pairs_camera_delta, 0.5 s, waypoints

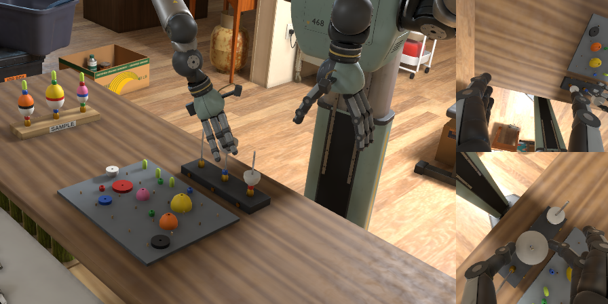R -1 -32 1558, 42 82 39, -5 45 -89, 50, tips 0 -35 145, 23 86 140, 0 32 146, -23 90 139. L 209 -49 1200, -8 88 47, -82 -32 47, 126, tips 0 76 145, 23 -74 147, 0 -74 147, -23 -74 147. Base. Camera 844, 8 -88 -46

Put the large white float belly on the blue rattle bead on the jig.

R: position x=-3 y=+46 z=+25 rotation rx=-0.1 ry=+0.0 rz=+0.1 grip=-14 thumb thumb_x=+0 thumb_y=+4 thumb_z=-1 index index_x=+0 index_y=+0 index_z=+0 middle middle_x=+0 middle_y=-7 middle_z=-1 ring ring_x=+0 ring_y=+4 ring_z=-2 | L: position x=+0 y=+1 z=+0 rotation rx=+0.0 ry=+0.0 rz=+0.1 | base forward=+0 left=+0 turn_left=+0.0
